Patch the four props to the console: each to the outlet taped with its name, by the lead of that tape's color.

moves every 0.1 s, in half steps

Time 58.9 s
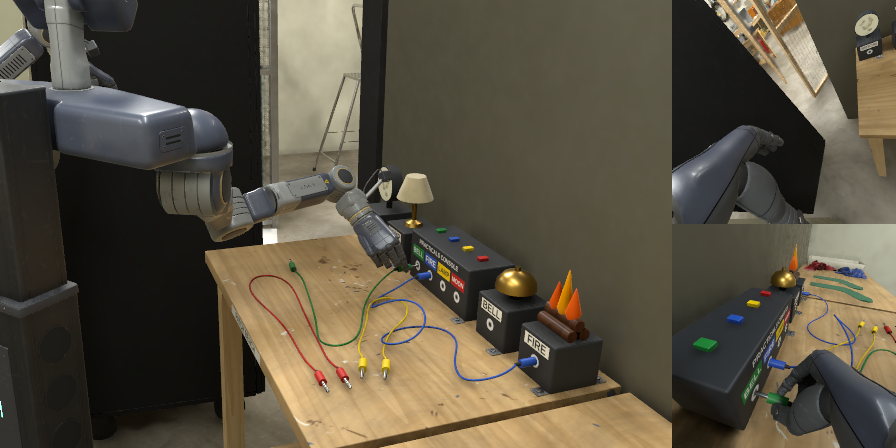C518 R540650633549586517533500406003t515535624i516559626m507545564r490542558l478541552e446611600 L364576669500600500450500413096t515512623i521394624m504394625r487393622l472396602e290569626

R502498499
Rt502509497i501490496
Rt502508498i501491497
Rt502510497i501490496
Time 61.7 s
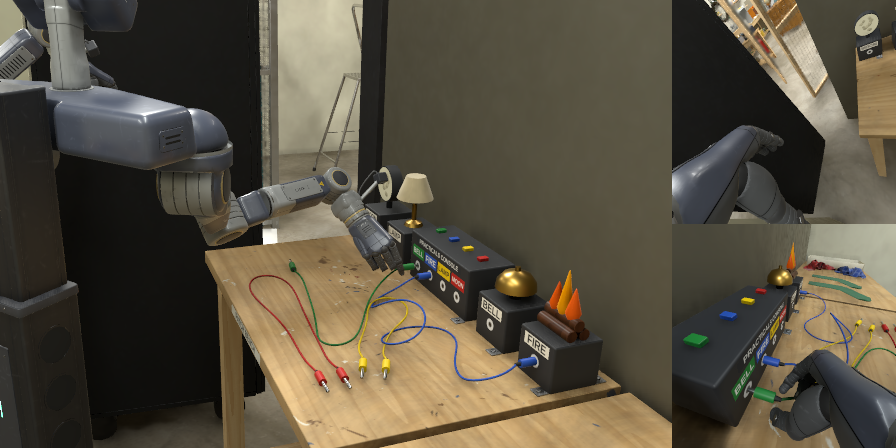C518 R537651631549586517533500406010t515529624i515565625m507543571r490541562l479539557e443612599 L364576669500600500450500413096t515512623i521394624m504394625r487393622l472396602e290569626

Rr500500502
Rt500504500i500497500m500501503r500499504l500500502
Rt500505500i500496500
hold
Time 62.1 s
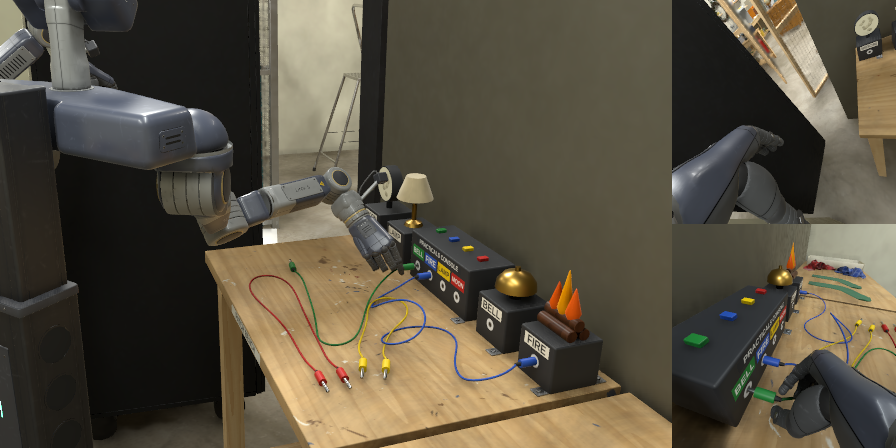C518 R537651631549586517533500406006t515532624i515562625m507544573r490540566l478539559e443612599 L364576669500600500450500413096t515512623i521394624m504394625r487393622l472396602e290569626

Rt500505500i500496500
Rt500504500i500496500
Rt500504500i500496500
Rt500504500i500496500
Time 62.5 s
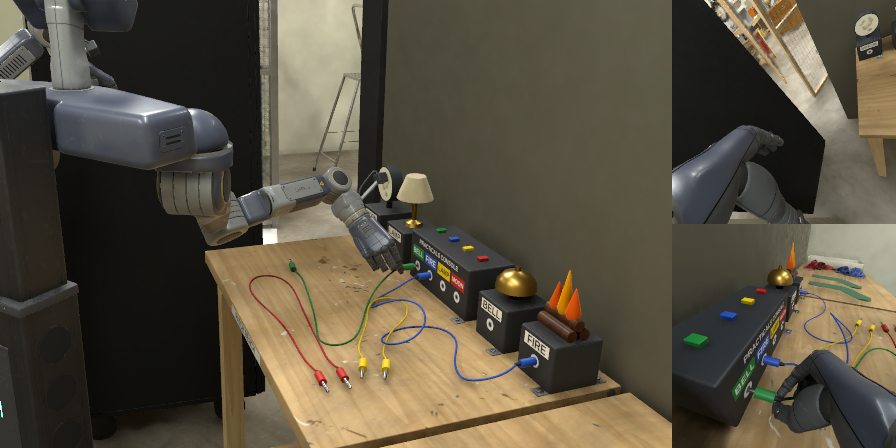C518 R537651632549586517533500406000t515537624i516558625m507544574r490540566l478539559e443612599 L364576669500600500450500413096t515512623i521394624m504394625r487393622l472396602e290569626

Rt500504500i500495500
Rt500501500
Rt501504499i501496499
Rt501511497i502490497m500500498r500501498l501501499
Rt502517494i503485494m500500497r500500497l501501497
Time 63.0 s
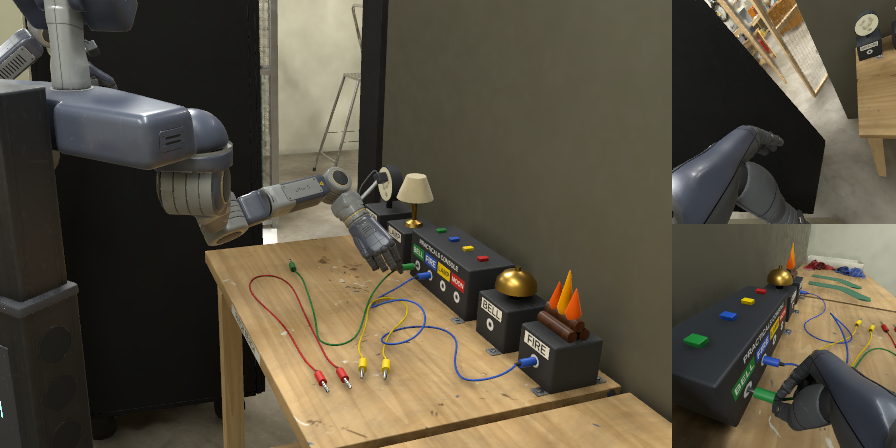C518 R537651631549586517533500406000t515538625i516555626m507544573r490540566l479539559e443612599 L364576669500600500450500413096t515512623i521394624m504394625r487393622l472396602e290569626

Rt502517494i503484494
R508498499m500500497r500500497
R514498503m500500497r500500497l500500498
R519496505m500500497l500500498
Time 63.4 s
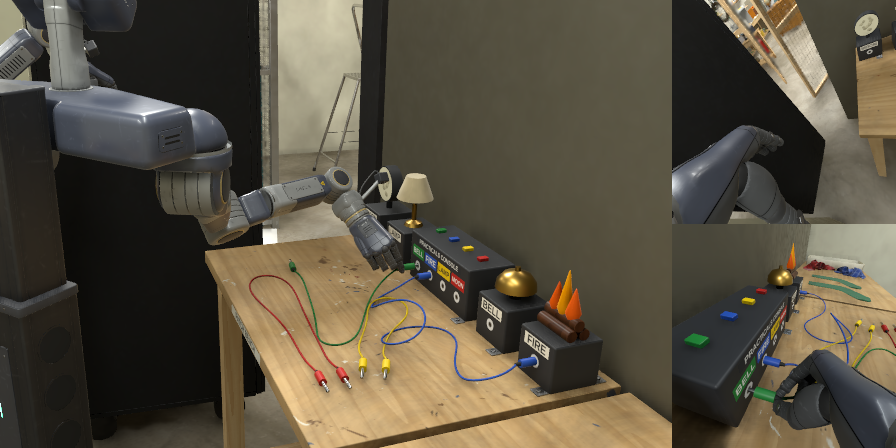C518 R538651632548586517533500406000t515540624i518555626m507544569r490540562l479540556e444612599 L364576669500600500450500413096t515512623i521394624m504394625r487393622l472396602e290569626

R524498506m500500497r500500497l500500498
R526498507m500500497l500501498
R526498507
Rm500500497r500501497l500501498
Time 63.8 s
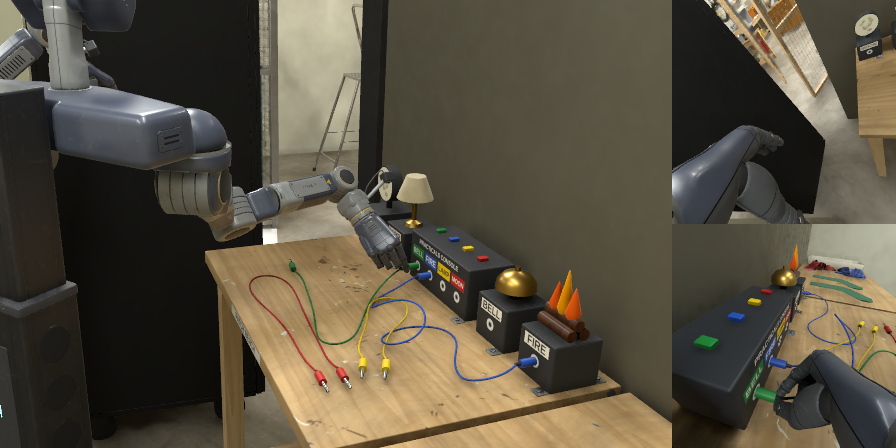C518 R540651633548586516532500405000t514540624i517555626m507544566r490540559l479541553e448610600 L364576669500600500450500413096t515512623i521394624m504394625r487393622l472396602e290569627

hold
R519498503
Rm500501498r499501499l500501499
hold
R516498502
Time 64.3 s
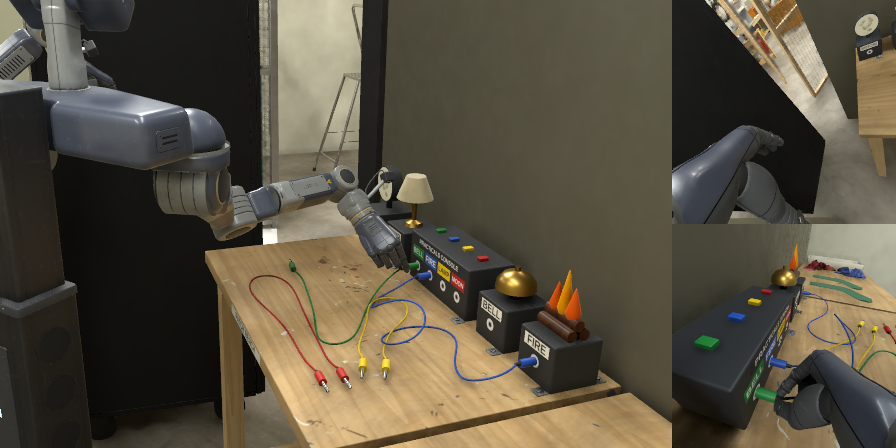C518 R540651633548586516532500405000t514540624i517555626m507545563r490541557l478542551e448610600 L363576669500600500450500413096t515512623i521394624m504394625r487393622l472396602e290569627

R511498500r500502499
R506498500e493496503
R501498497
R499498496
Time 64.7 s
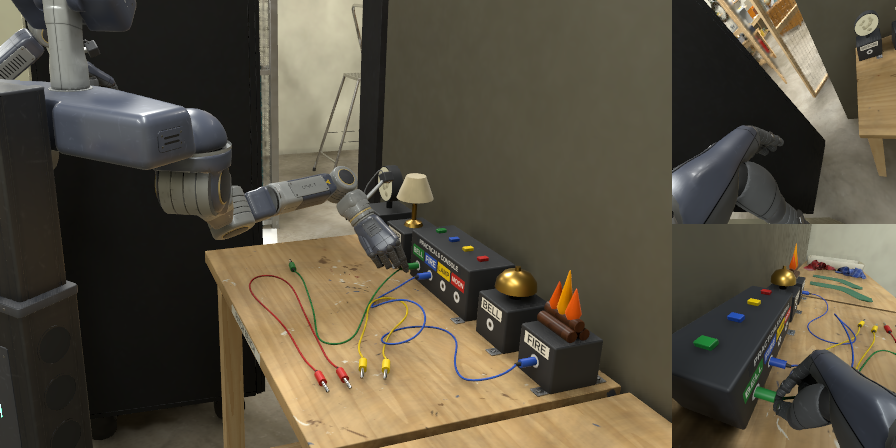C518 R540651633548586516532500405000t515540624i518555626m507545562r490543556l478542551e446610600 L364576669500600500450500413096t515512623i521394624m504394625r487393622l472396602e290569627

R499498496
hold
hold
Rt501513495i501487494m500500501r500500501
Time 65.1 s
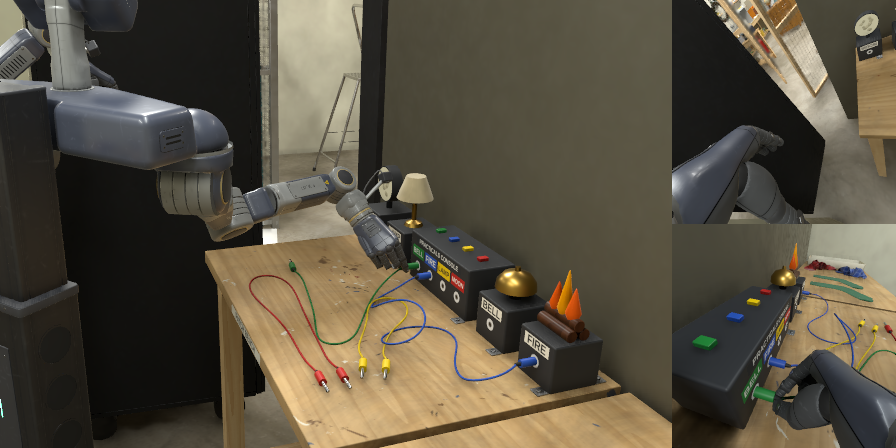C518 R540651633549586517533500406000t515540624i518555626m507545562r490543556l478542551e446610600 L364576669500600500450500413096t515512623i521394624m504394625r487393622l472396602e290569626

R499496496t501502498i500497497m500499505r500498503l500499501
Rt500491500i499508500m500499506r500499505l501499504
Rt499487500i498512500m500498508r500498505l501498505
R496496495t499486500i497513500m499499508r500499504
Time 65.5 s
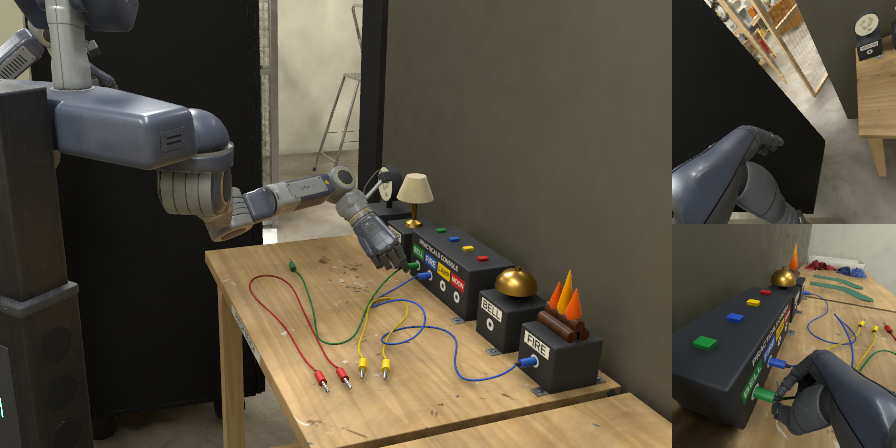C518 R540651633549586517533500406004t515533624i517561625m507544569r490541560l479541555e445611600 L364576669500600500450500413096t515512623i521394624m504394625r487393622l472396602e290569626

R496496495t500492500i498507500r500500502
R496494495t500498500i499502500m500500502r500500502l500500502
R493488494m500501501r500500502l500500502
R483468490r500500502
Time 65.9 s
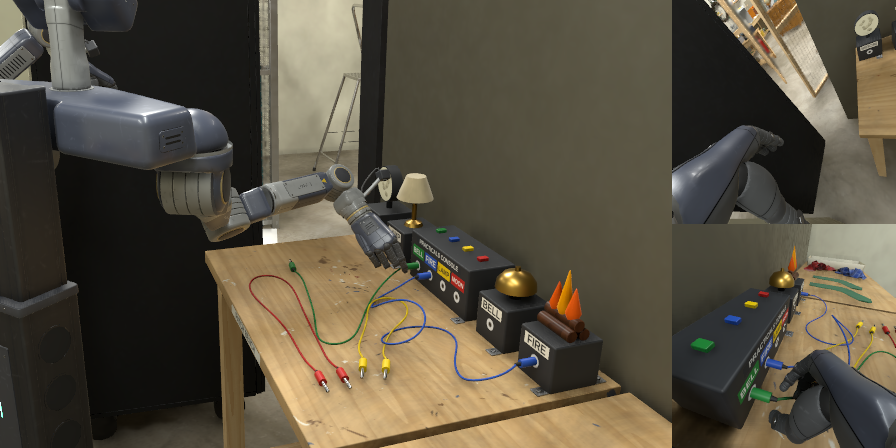C518 R538649632549586517533500406015t515526624i515568625m506543574r490541563l478540557e444611600 L364576669500600500450500413096t515512623i521394624m504394625r487393622l472396602e290569626

R473450485500498500500r500500502l500500502
R470438484496490495500
R474438482492480490500
R482446481489472487500r500499501l501499501e451520481
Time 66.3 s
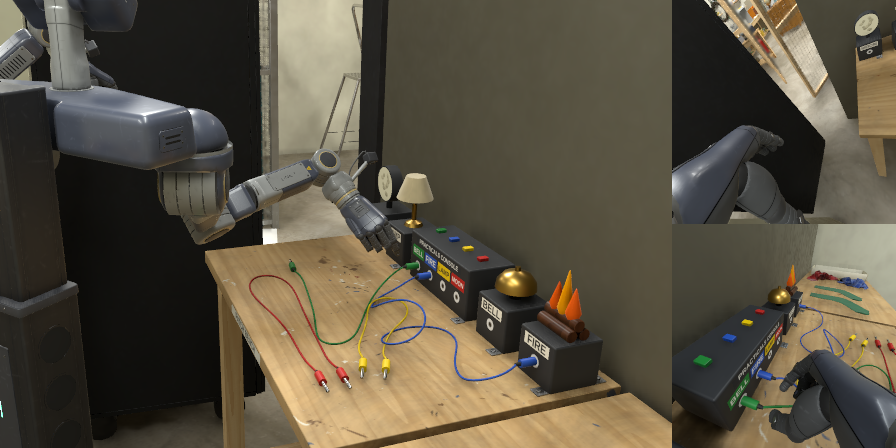C518 R532637629550585518540496409015t515526624i515568625m506544574r490541565l478540559e435612598 L364576669500600500450500413096t515512623i521394624m504394625r487393622l472396602e290569626

R491452484488468485500
R494456485489468483500
R494456485489468483500
R491454484488468485500
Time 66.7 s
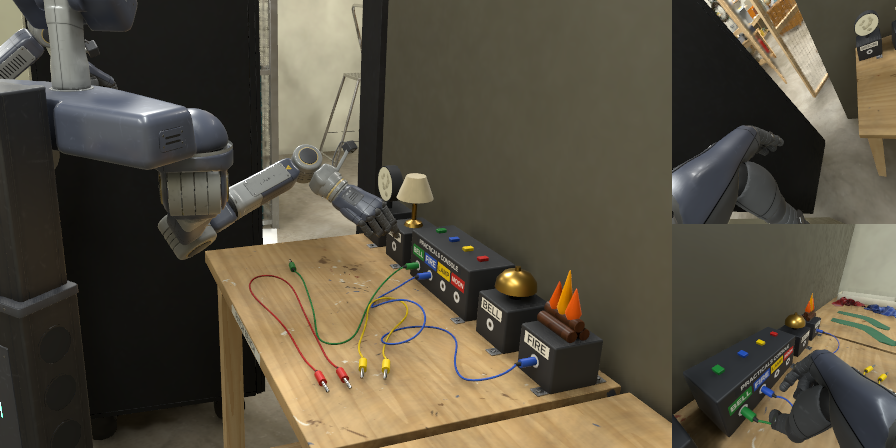C518 R531627627555580524560482422015t515526624i515568625m506544574r490540566l479539560e426618592 L364576669500600500450500413096t515512623i521394624m504394625r487393622l472396602e290569626

R491454484488468485500
R493456483489468483500e476522473
R494456485490468485500e479520474
R494456485488468485500e486518475
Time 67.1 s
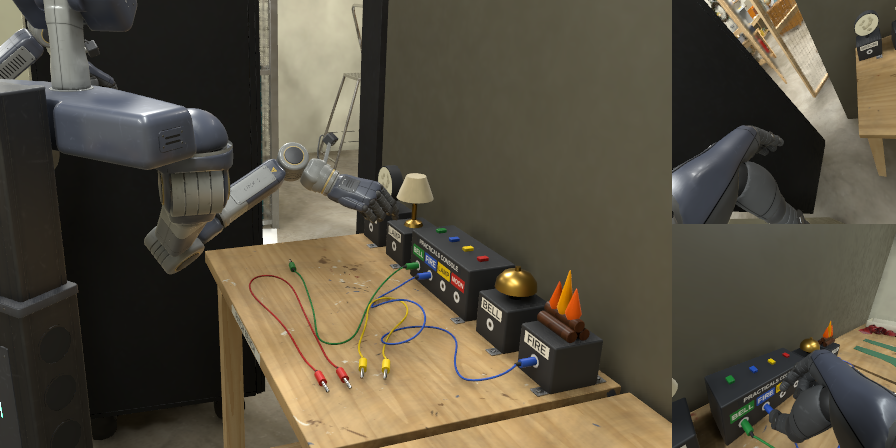C518 R529617624557576531574469441015t515526624i515568625m506544574r490540566l479539560e421623586 L364576669500600500450500413096t515512623i521394624m504394625r487393622l472396602e290569626

R493456483488468485500e489518477
R493456483488468485500e491518478
R493456483489466483500e494516481
R494456485489466483500e499514486
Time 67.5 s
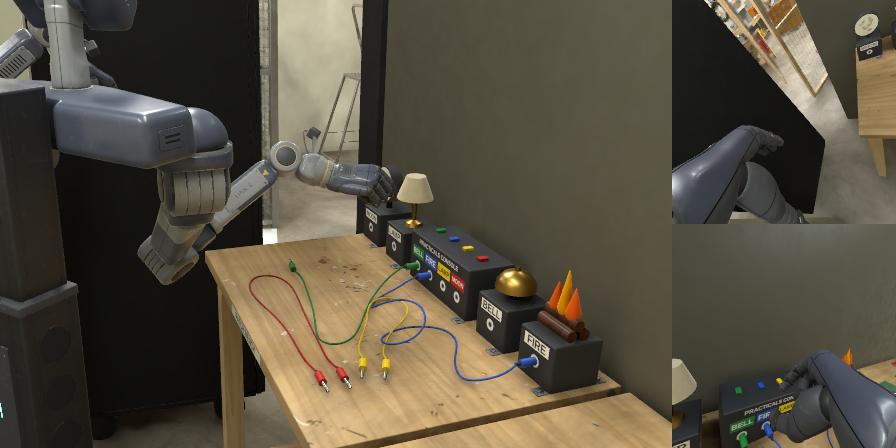C518 R527607622557573538582455464015t515526624i515568625m506544574r490540566l479539560e419627582 L364576669500600500450500413096t515512623i521394624m504394625r487393622l472396602e290569626

R494456485488468485500e507512491
R494454485488468485500e515510494
R495456483488468485500e521510498
R493456483490468485500
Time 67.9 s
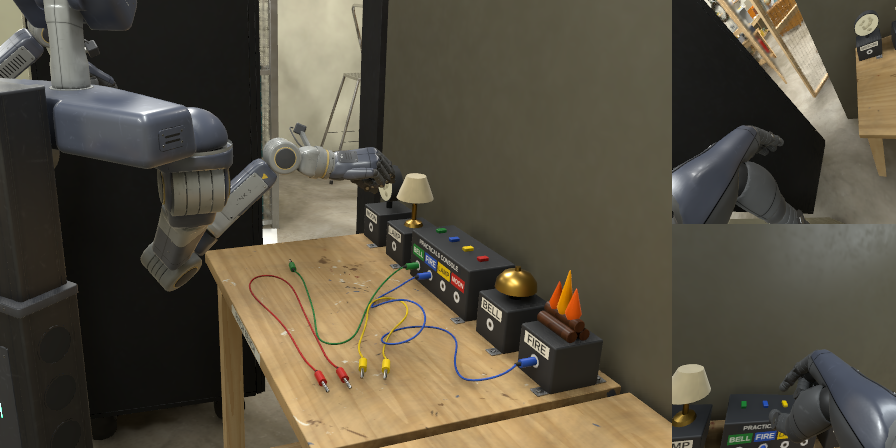C518 R526597619555571545582444489015t515526624i515568625m506544574r490540566l479539560e422629580 L364576669500600500450500413096t515512623i521394624m504394625r487393622l472396602e290569626

R494454485490466485500
R494454485488466485500
R494454485487468484500
R494454485489468483500
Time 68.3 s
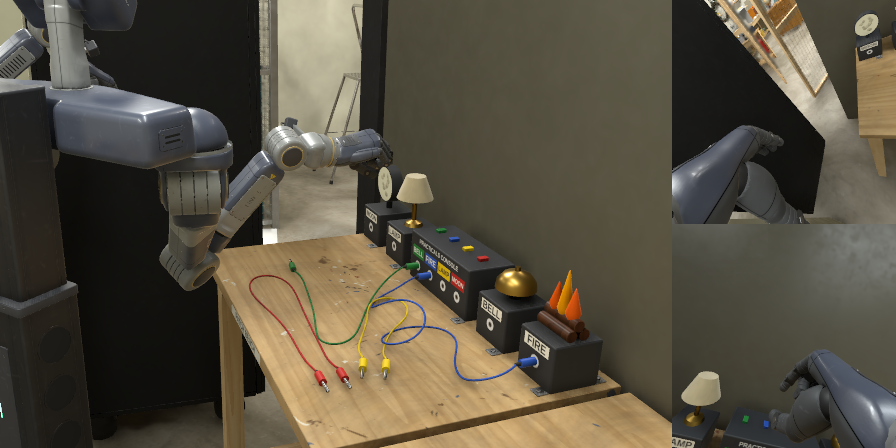C518 R524587617551569551575435514015t515526624i515568625m506544574r490540566l479539560e431629583 L364576669500600500450500413096t515512623i521394624m504394625r487393622l472396602e290569626

R494456485490466485500
R494454485488466485500
R494454485488466485500
R496454484490466485500
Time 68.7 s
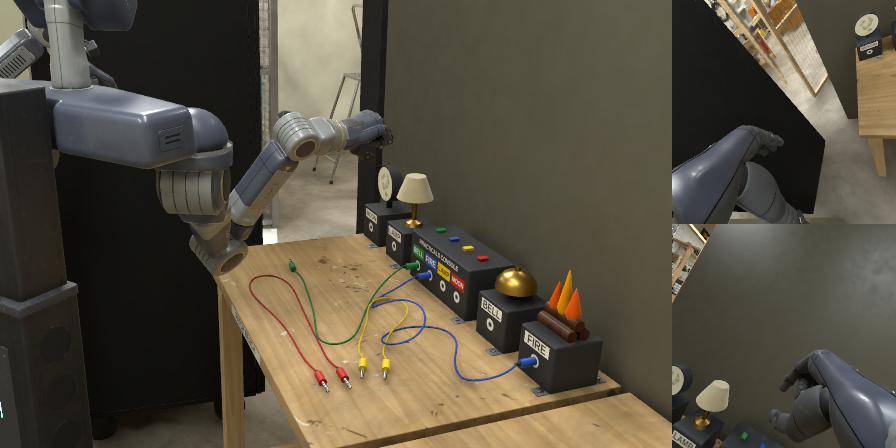C518 R522577614545569557561430537015t515526624i515568625m506544574r490540566l479539560e445623591 L364576669500600500450500413096t515512623i521394624m504394625r487393622l472396602e290569626

R496454484490468485500
R494456485490468485500e570440530
R494458485490470487500
R497468488492476490500
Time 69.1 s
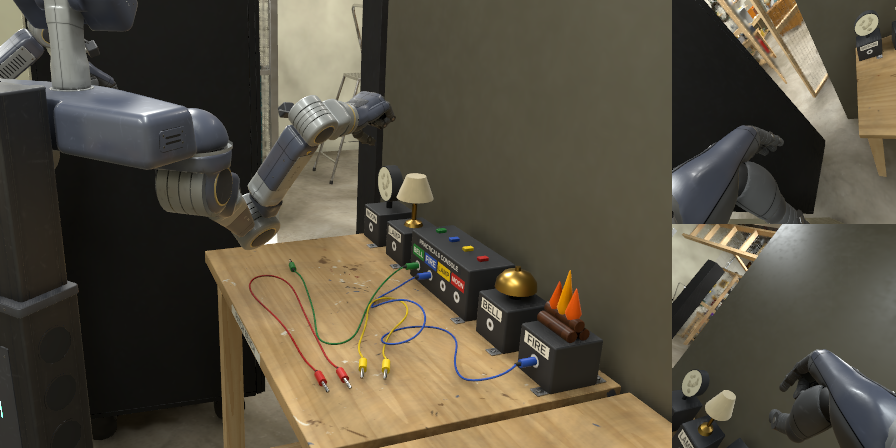C518 R521568612538569562541428555015t515526624i515568625m506544574r490540566l479539560e461611597 L364576669500600500450500413096t515512623i521394624m504394625r487393622l472396602e290569626

R499478492493484494500
R500488494497492497500
hold
hold
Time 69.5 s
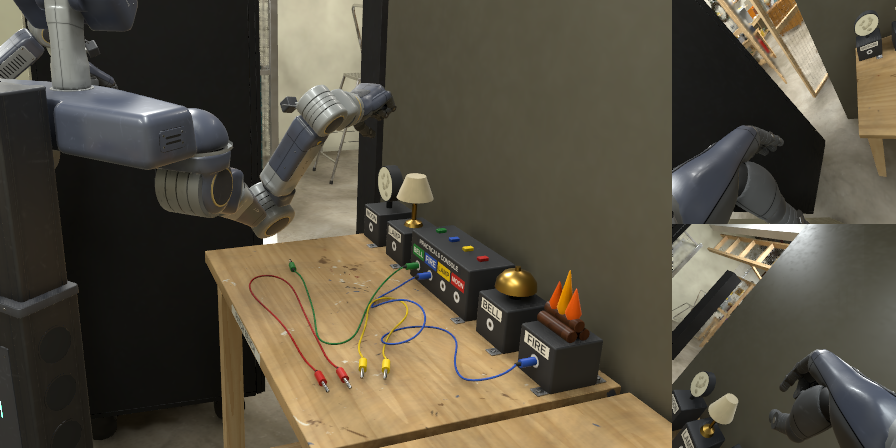C518 R520565611536570562535428560015t515526624i515568625m506544574r490540566l479539560e466607598 L364576669500600500450500413096t515512623i521394624m504394625r487393622l472396602e290569626

hold
B500500497
B500499490
B499497479
B499496468
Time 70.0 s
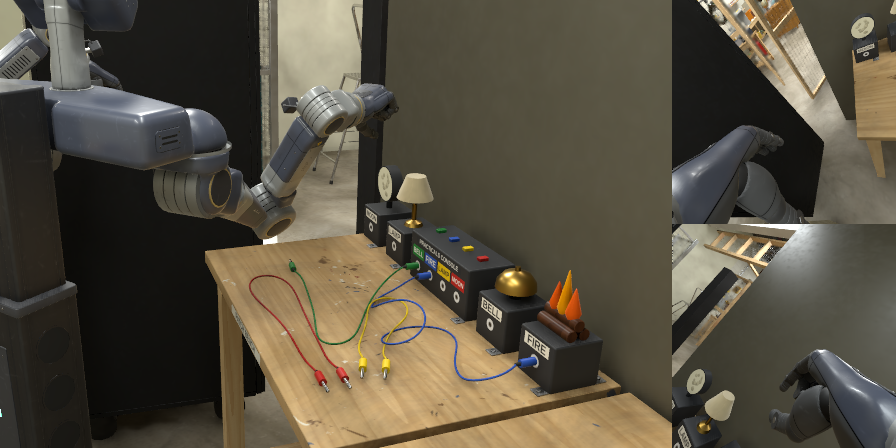C518 R522565607538570561537428559015t515526624i515568625m506544574r490540566l479539560e468607595 L368576669500600500447500415096t515512623i521394624m504394625r487393622l472396602e293569629

B499495458
B498493449
B498492441
B498492434
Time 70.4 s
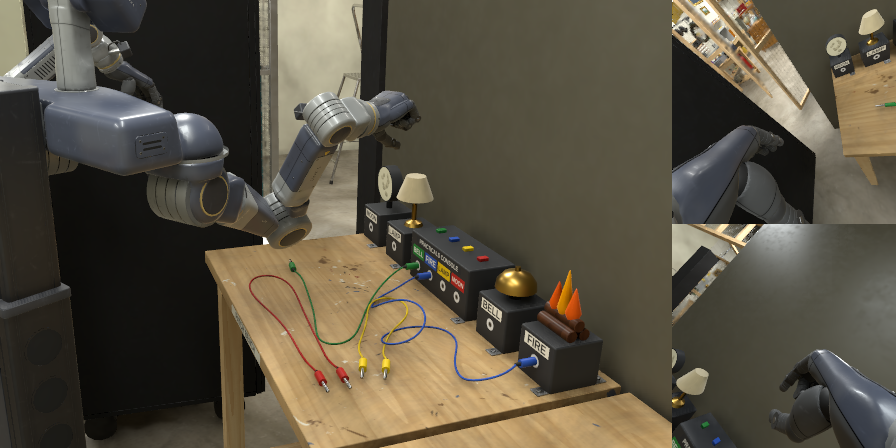C518 R533565584547570554545428553015t515526624i515568625m506544574r490540566l479539560e477607580 L389576669500600500435500424096t515512623i521394624m504394625r487393622l472396602e309569640

B497491428
B497490424
B497490422
B497491422
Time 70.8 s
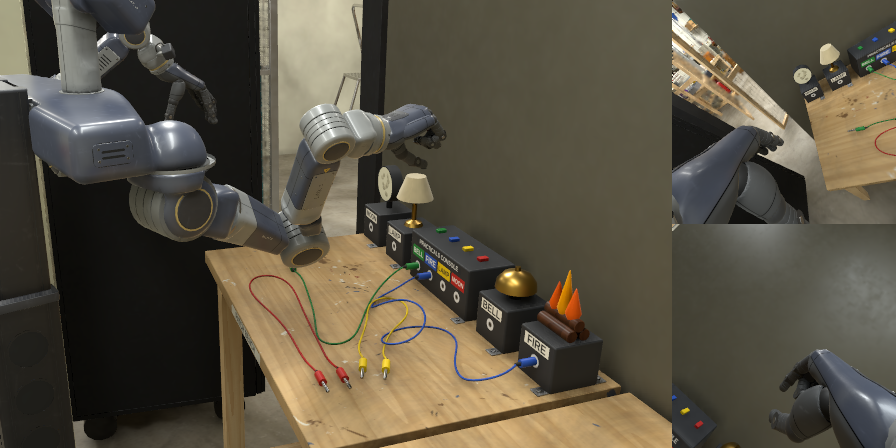C518 R541565547558570543556428541015t515526624i515568625m506544574r490540566l479539560e486607556 L421576662500600500420500440096t515512623i521394624m504394625r487393622l472396602e336569652

B497491423
B497491425
B497491429
B497492435
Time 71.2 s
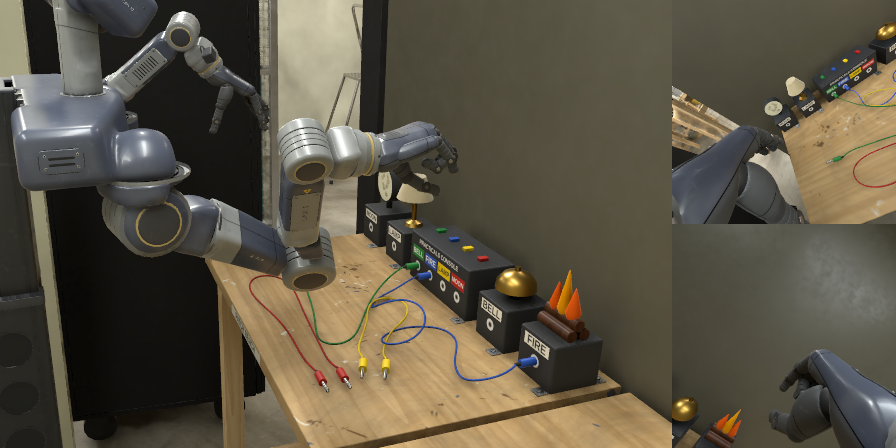C518 R541565509566570528564428528015t515526624i515568625m506544574r490540566l479539560e489607530 L450576648500600500408500460096t515512623i521394624m504394625r487393622l472396602e365569658

B498493442
B499494449
B499495459
B499496469
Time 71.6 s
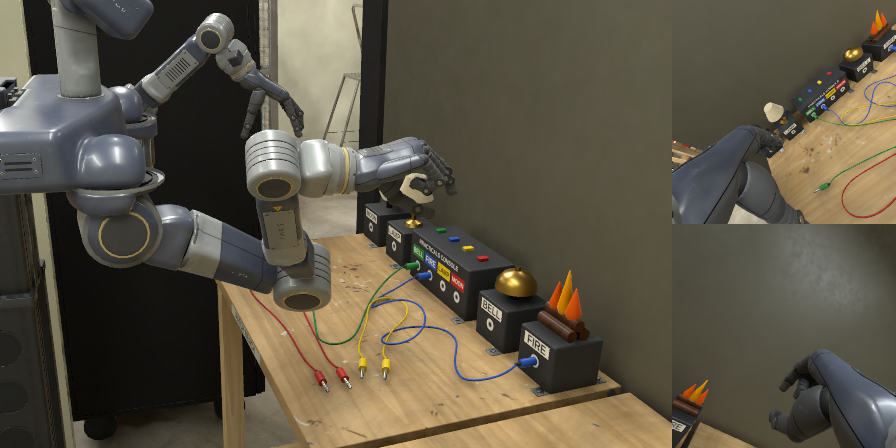C518 R536565483569570518568428517015t515526624i515568625m506544574r490540566l479539560e488607513 L468576635500600500403500475096t515512623i521394624m504394625r487393622l472396602e385569659

B499497480
B500498491
hold
hold
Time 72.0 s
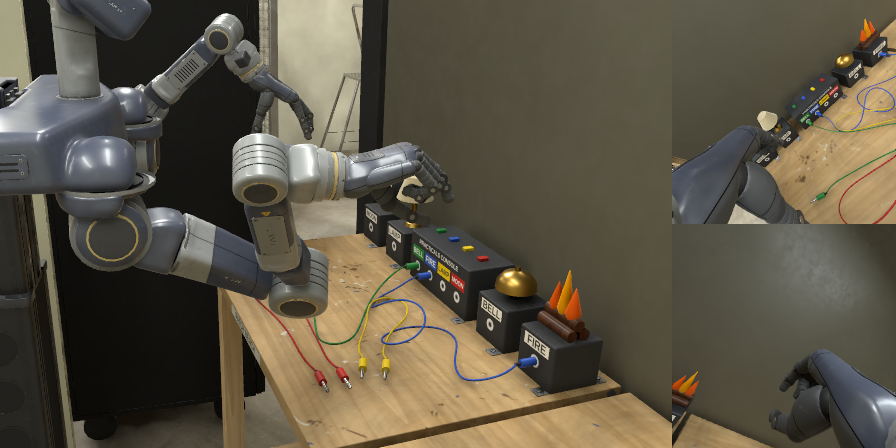C518 R534565477570570515568428515015t515526624i515568625m506544574r490540566l479539560e488607508 L471575631500600500402500479096t515512623i521394624m504394625r487393622l472396602e390569658

hold
hold
hold
hold
Li499500500m500504500
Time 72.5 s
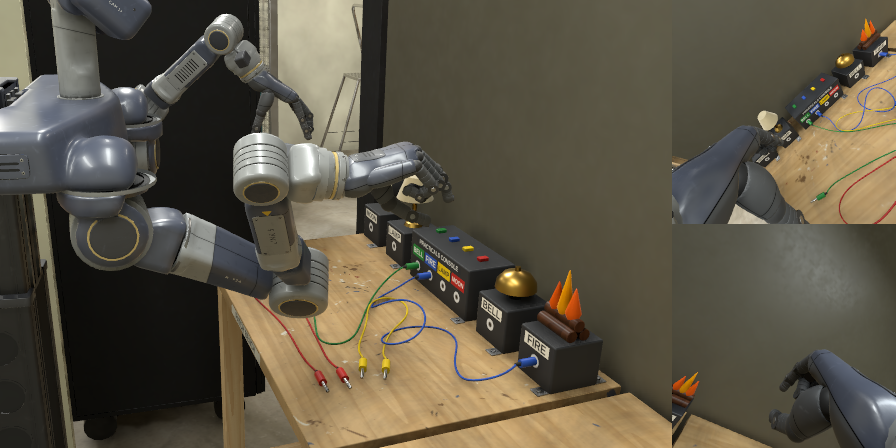C518 R534565477570570515568428515015t515526624i515568625m506544574r490540566l479539560e488607508 L471576632500600500402500479096t515512623i521394624m504394625r487393622l472396602e390569658

Li498500500m500524497r500516501l500505502
Li496500500m501551480r500543492l502529507
Li495500500m502556456r502563465l506558492
Lm502536456r503549448l507559464
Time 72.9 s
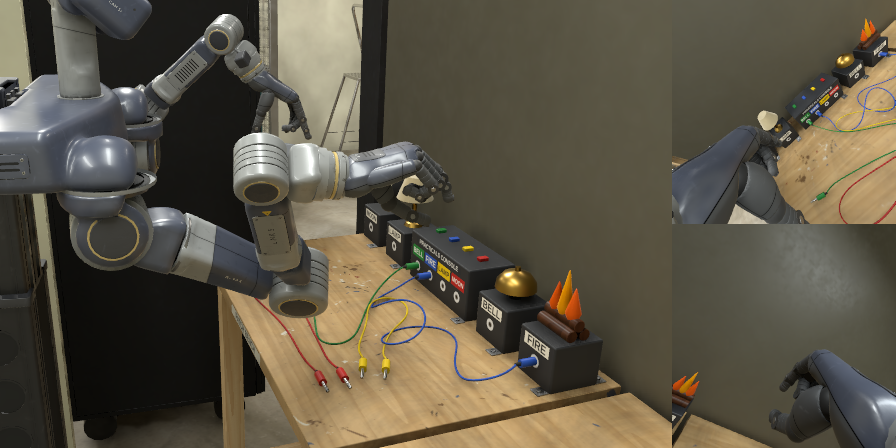C518 R534565477570570515568428515015t515526624i515568625m506544574r490540566l479539560e488607508 L471576632500600500402500479074t515512623i517395624m505451595r488449602l475440605e390569658

Lm501513472r502524456l505535455
Lm501503491r501504479l501508466
Lm500501495l500499486
L499500496t500498501i500502501r500499496l500500494
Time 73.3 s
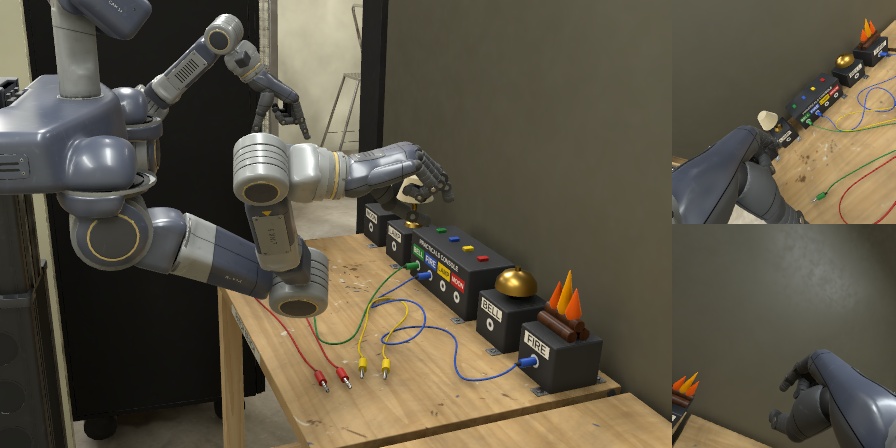C518 R534565477570570515568428515015t515526624i515568625m506544574r490540566l479539560e488607508 L471576632500600500402500479071t515512623i515396624m506457576r490460570l478461562e390569658

L506508487498502501500t500490501i500511501
L515520473496502500500t500489501i500512501r500500497
L527536455491504499500t500486501i500512500
L538548438488506498500i500510500
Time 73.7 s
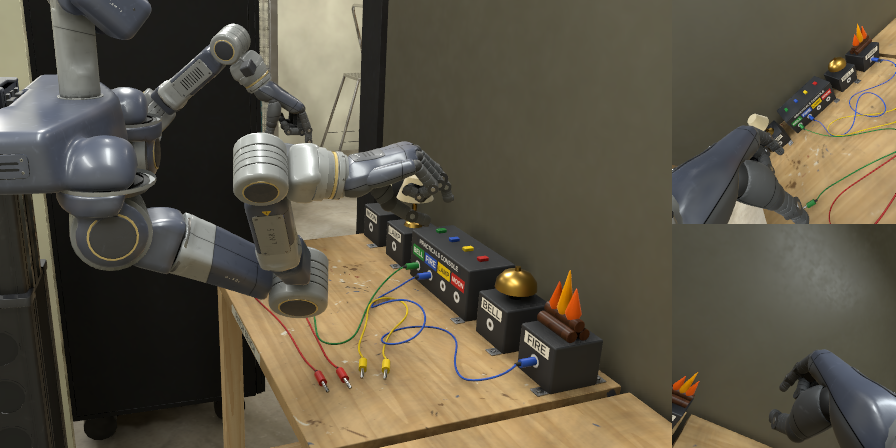C518 R534565477570570515568428515015t515526624i515568625m506544574r490540566l479539560e488607508 L476582625500600495402499481050t515499627i515410626m506456575r490460566l478461560e394571659

L543556429487508499500t500495499i500511500e547524505
L545558428487508499500t500498498i500511500e548524500
L545558428487508499500t500492499i500511499e552528501
L544558427487508499500t500489500i500512500e557530497
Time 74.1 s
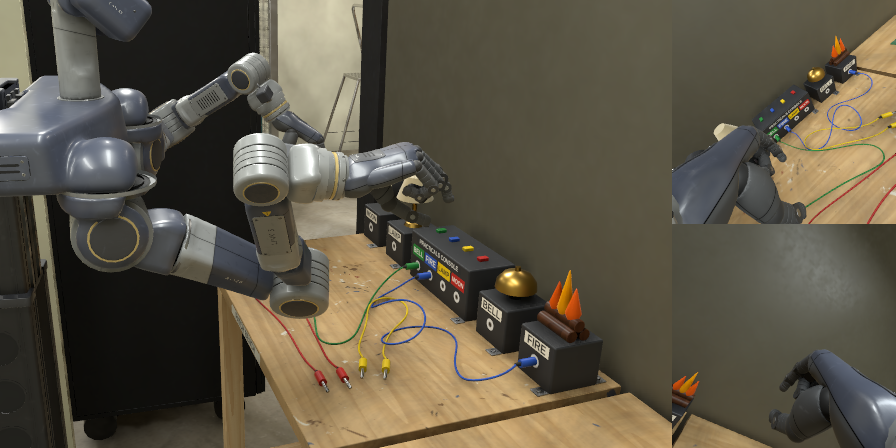C518 R534565477570570515568428515015t515526624i515568625m506544574r490540566l479539560e488607508 L486595609499599485401497487036t515492624i515424625m506456575r490460566l478461560e405577659

L544558427487508499500t500489500i500510500e558532494
L544558427486508497500t500489500i500504500
L545560428486506497500t500490500i500504500
L545558430487506499500t500490500
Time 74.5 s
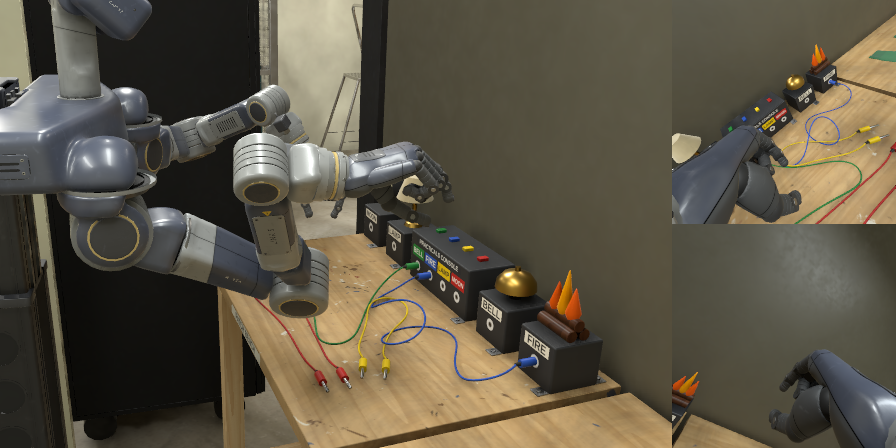C518 R534565477570570515568428515015t515526624i515568625m506544574r490540566l479539560e488607508 L497608593499597474400497493020t515479625i516431626m506456575r490460566l478461560e417585657

L545558428487508499500t500499499i500506499m500500499r500500499e555538480
L545558428487508499500t500499500i500501500e553538477
L545558428487506499500t500499500i500502500e552542473
L545560428487506499500t500492499i500505499m500500499r500500499l501499499e551544467
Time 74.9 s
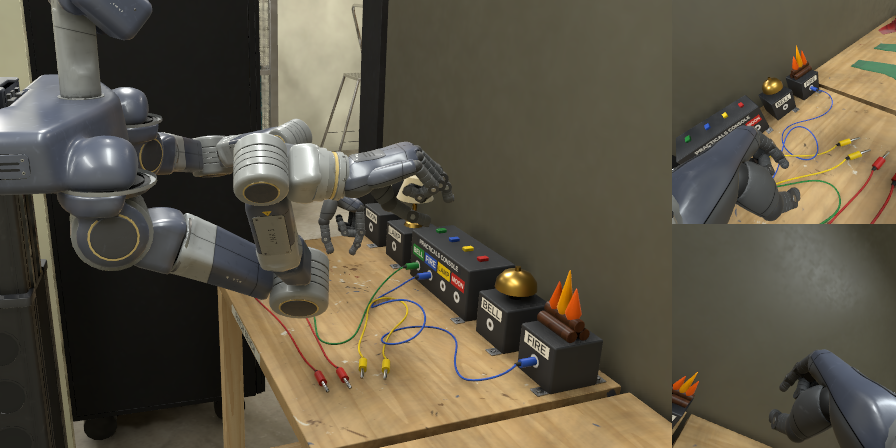C518 R534565477570570515568428515015t515526624i515568625m506544574r490540566l479539560e488607508 L507621577497594465400496499016t515476624i516434625m506457574r490460566l478461560e429593652

L545560430488506498500t500497500i499499500m500500501r500500501l501500500e550542463
L545558430488506498500m500500501e549540461
L545558430489506500500r500500501e548540457
L545558430489506500500e546538454
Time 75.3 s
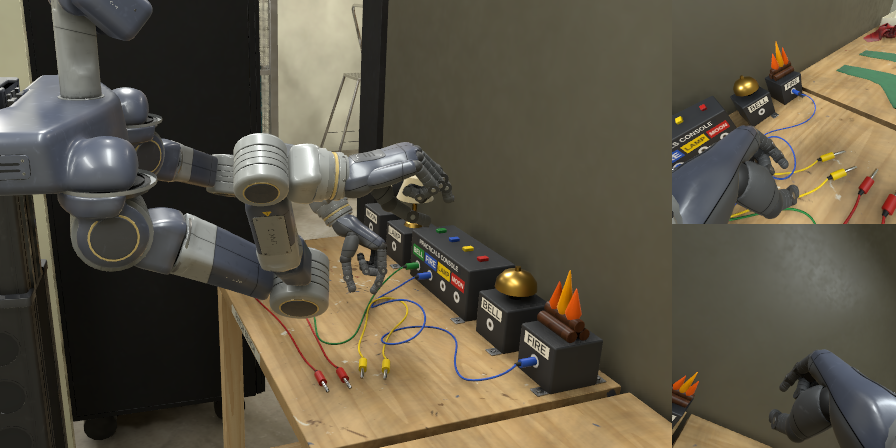C518 R534565477570570515568428515015t515526624i515568625m506544574r490540566l479539560e488607508 L517634561494590457400496505013t515473624i515433625m506456574r490460566l479461560e440602643

L546556432489504500500e542534453
L541554436489504500500e537530453
L534542450491504499500e529522460
L523528467495502498500
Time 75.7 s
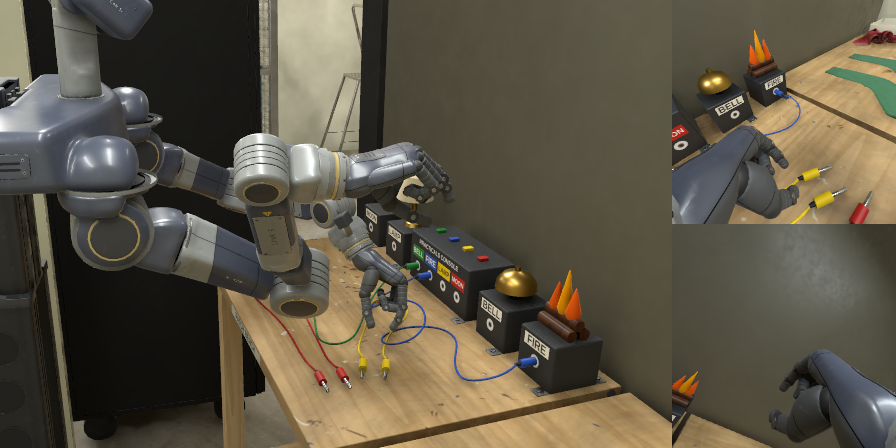C518 R534565477570570515568428515015t515526624i515568625m506544574r490540566l479539560e488607508 L525645548492587451401496509014t515474624i515433625m506456574r490460566l479461560e448608634

L513514484
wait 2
L498498501
hold
L497498499
hold
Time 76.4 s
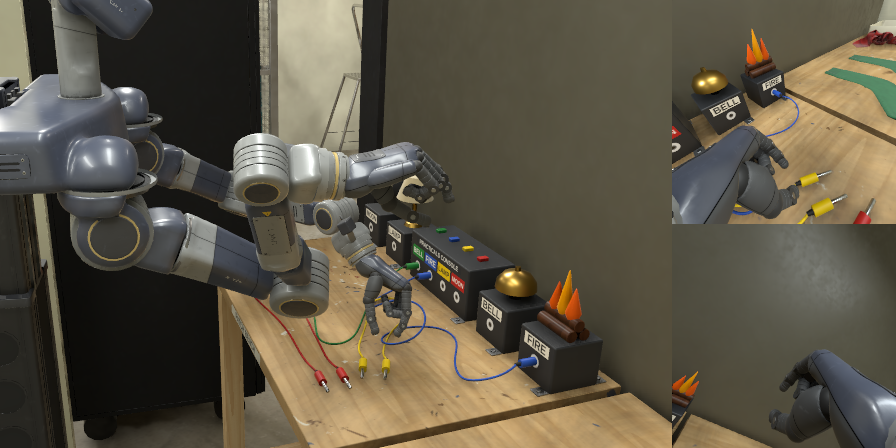C518 R534565477570570515568428515015t515526624i515568625m506544574r490540566l479539560e488607508 L526646547493587451400497509014t515474624i515433625m506456574r490460566l479461560e450609632

hold
L496506484500502500500
L496518469
L496532463500502500500
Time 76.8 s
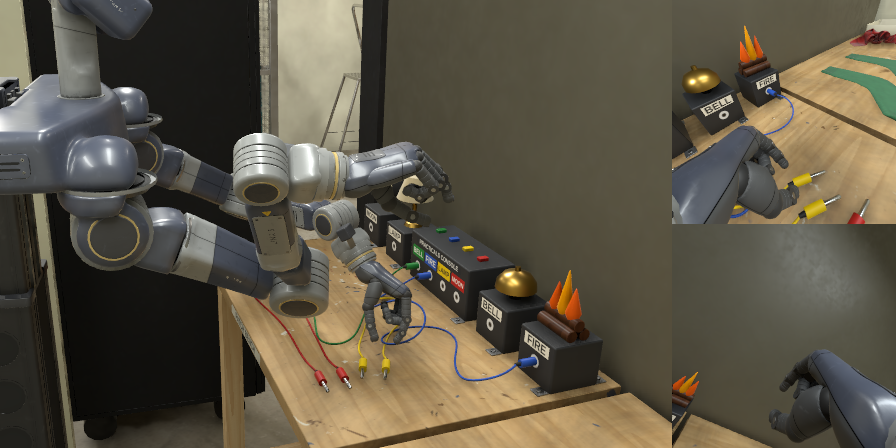C518 R534565477570570515568428515015t515526624i515568625m506544574r490540566l479539560e488607508 L526649542492587451401496510014t515474624i515433625m506456574r490460566l479461560e451610630

L497540467
L498542479
L497538493e499512492
L497528497
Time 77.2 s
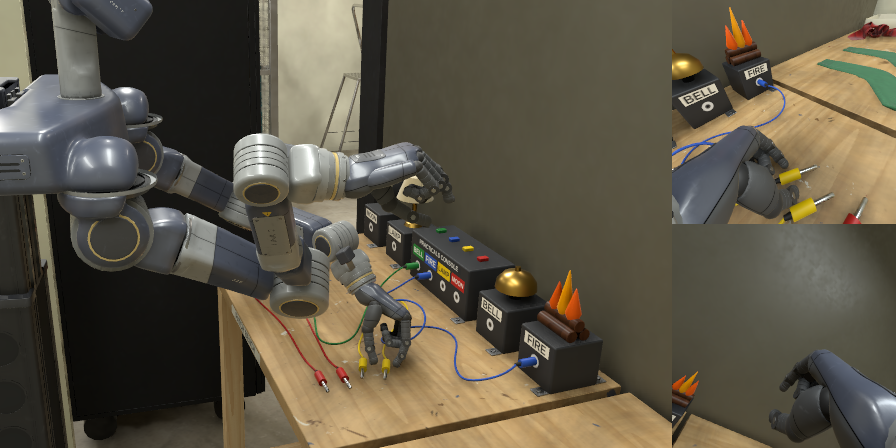C518 R534565477570570515568428515015t515526624i515568625m506544574r490540566l479539560e488607508 L525657538492587451401496510014t515474624i515433625m506456574r490460566l479461560e451614626

L498518501
hold
hold
Li500498500
hold
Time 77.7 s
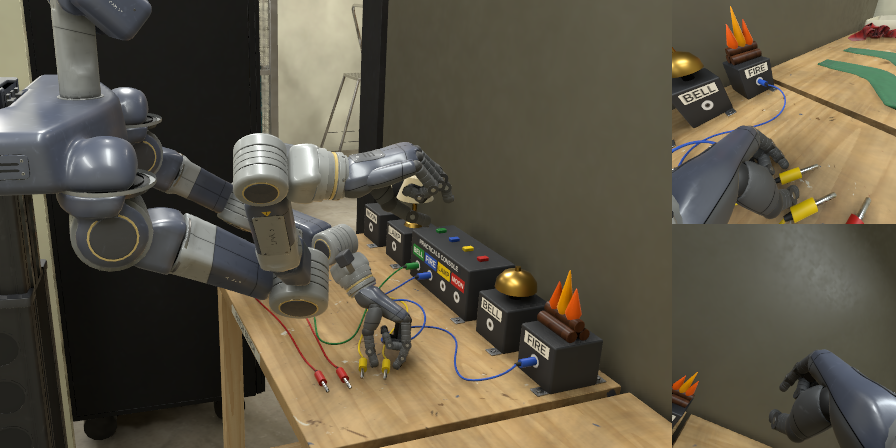C518 R534565477570570515568428515015t515526624i515568625m506544574r490540566l479539560e488607508 L526658539493587451401497510013t516474624i516434625m506456574r490460566l479461560e451615626

L496508500t500499500
L496504500501502502500t500494499i500503500m500500499r500500499l500500499
L494500500t500490498i500508499m500500497r500500497l500500498
Lt501487497i501512497l501500497
Li501510497m500500497r500500497
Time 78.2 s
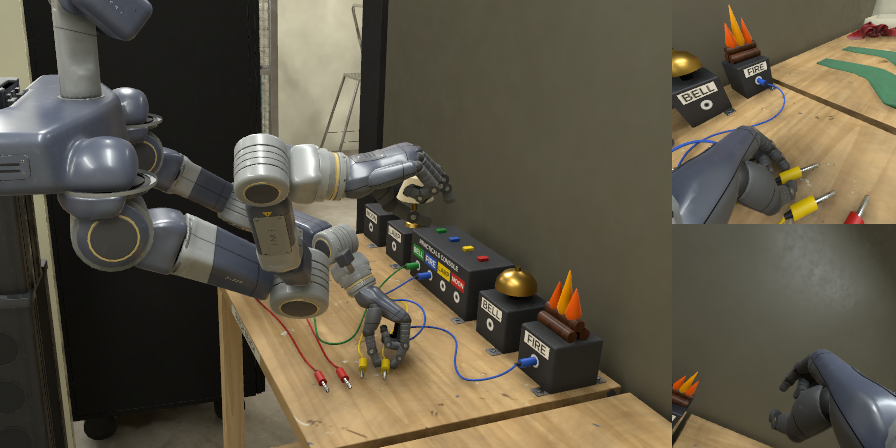C518 R534565477570570515568428515015t515526624i515568625m506544574r490540566l479539560e488607508 L525658539492587451401497511003t516466623i516439624m506456572r490460564l479461558e451615626

Lt500496499i500505499m500500497r500500497l501499497
Lt500501500i500500501m500500497r500500497
Li499499501m500500497r500500497l500500498
Li500499500m500500497r500499498l500499499
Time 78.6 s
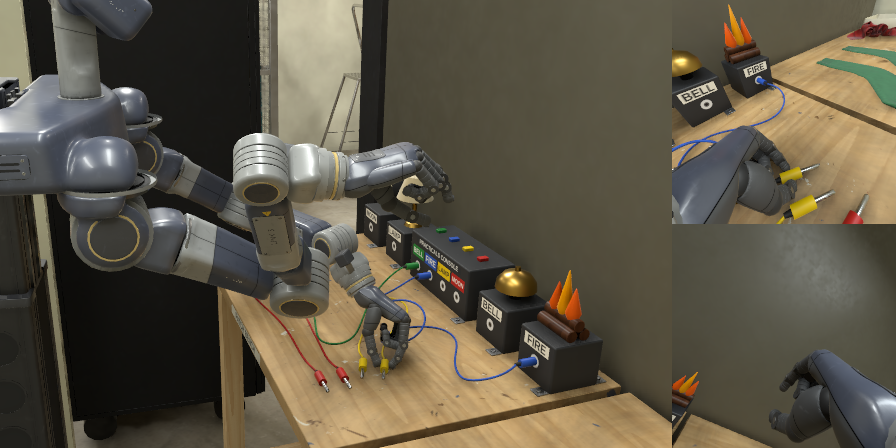C518 R534565477570570515568428515015t515526624i515568625m506544574r490540566l479539560e488607508 L525658539492587451401497511004t516467623i516440625m506456569r490460561l479460555e451615626

Lt500498500i500500499
Lt500497499i500501499l500499499
L499494496500498500500t500496499i500503499m500499499r499499499l500499499
L500486494500496500500i500503500m500499498
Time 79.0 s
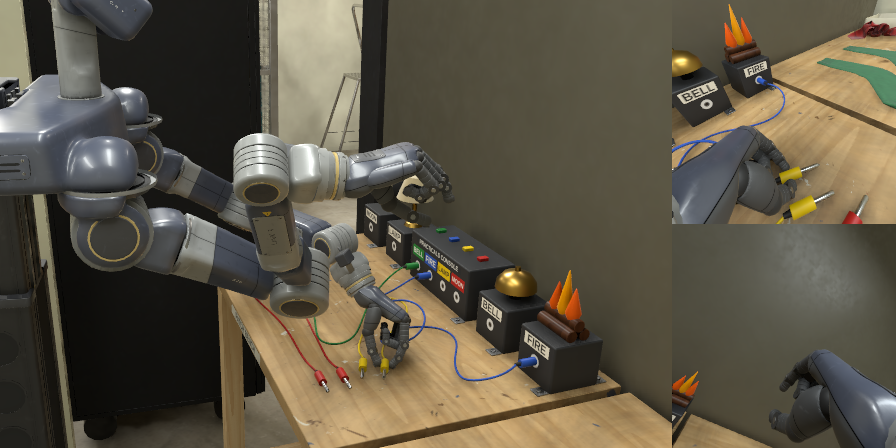C518 R534565477570570515568428515015t515526624i515568625m506544574r490540566l479539560e488607508 L525658538492587451401496510003t516466623i516439624m506456566r490459559l479459553e451615626

L502480482500490500500t500497500r500499498l500500499
L506482465500480500500l500500499
L509486451500472500500i501504499r500499499
L510486444499468498500t500496499i501505499
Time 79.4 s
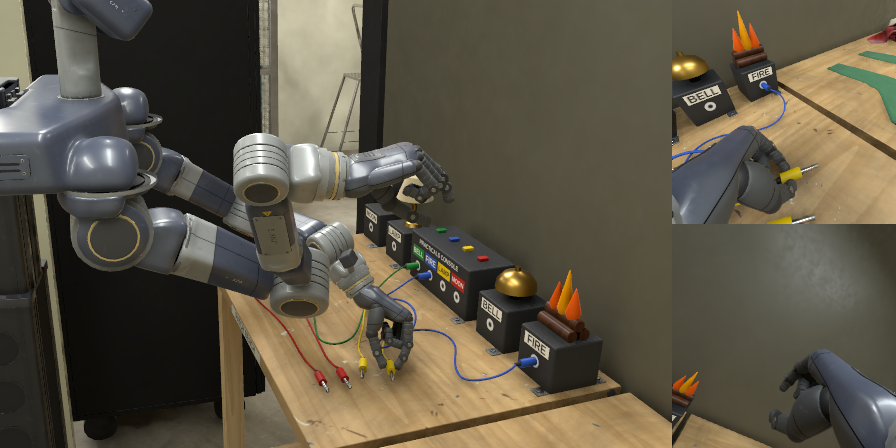C518 R534565477570570515568428515015t515526624i515568625m506544574r490540566l479539560e488607508 L527654530500587450400496494003t515466623i516440625m506455565r490458558l478459552e454616620

L511486446499466498500e531504442
L512484454500466500500t500495499
L512482470500464500500
L515482488499464498500
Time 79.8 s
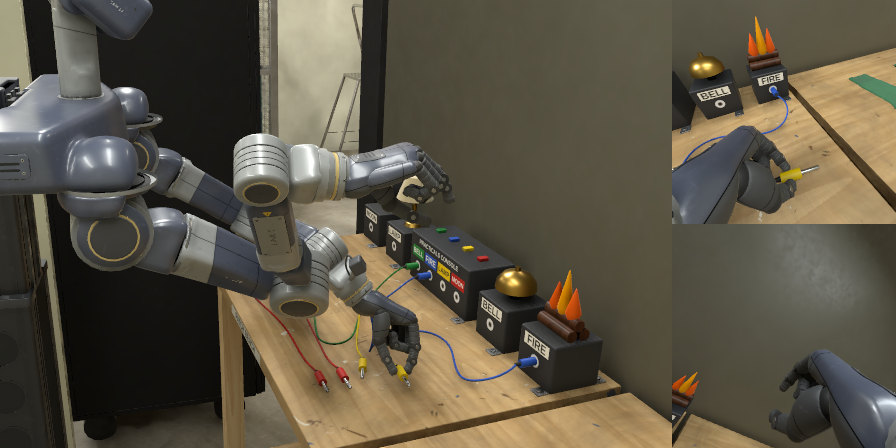C518 R534565477570570515568428515015t515526624i515568625m506544574r490540566l479539560e488607508 L531651522513587452405496468003t515465624i516440625m506455565r490458558l478459552e460617608

L516480502499466498500t501495499
L516478513500466500500i500505499
L516478517500466500500e518486476
L514480520500466500500e518484476
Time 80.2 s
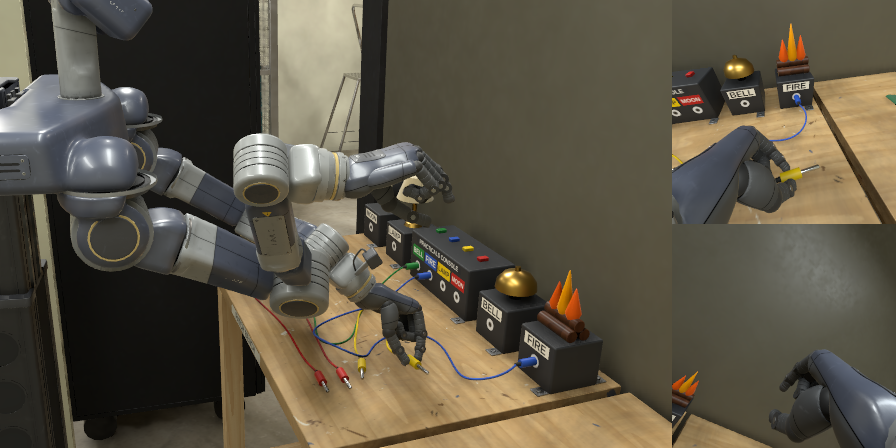C518 R534565477570570515568428515015t515526624i515568625m506544574r490540566l479539560e488607508 L535647525525586456416497445002t515465624i516440625m506455565r490458558l478459552e464615602

L514480520500466500500t501495499i501507498
L516478519500466500500
L516478519502464499500
L517480521502464499500
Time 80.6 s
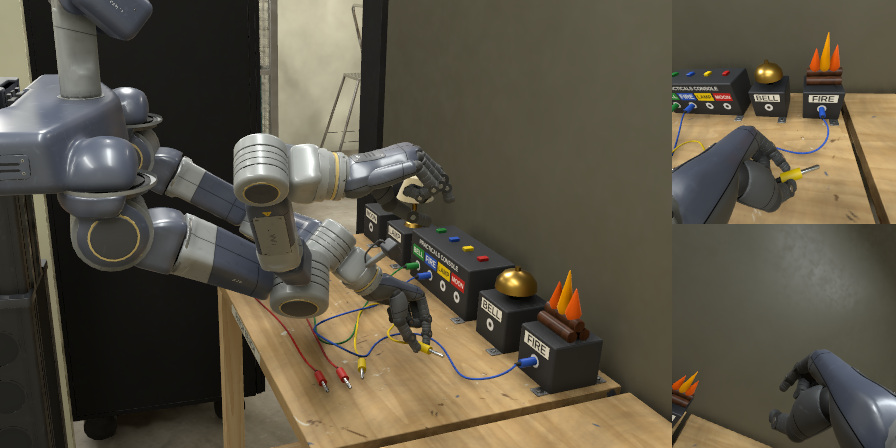C518 R534565477570570515568428515015t515526624i515568625m506544574r490540566l479539560e488607508 L540642529536587465434497425002t515465624i516440625m506455565r490458558l478459552e467613596

L515480526500466500500t501493498i501507498r500499499
L510480535500466500500i501506498e511482485
L503480546500466500500
L497482557500466500500
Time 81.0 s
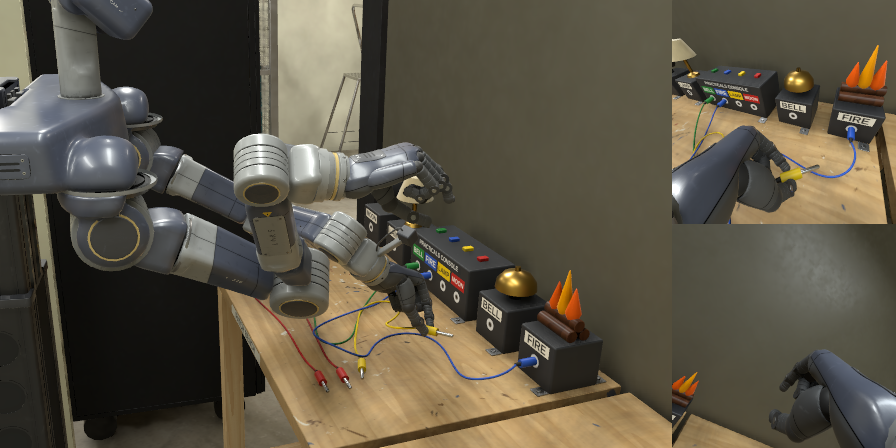C518 R534565477570570515568428515015t515526624i515568625m506544574r490540566l479539560e488607508 L542638538543587475455497411002t515465624i516440625m506455565r490457557l478459552e469610592

L494484567500466500500
L492484572500466500500
L490484573500466500500e501494519
L490484573500464500500
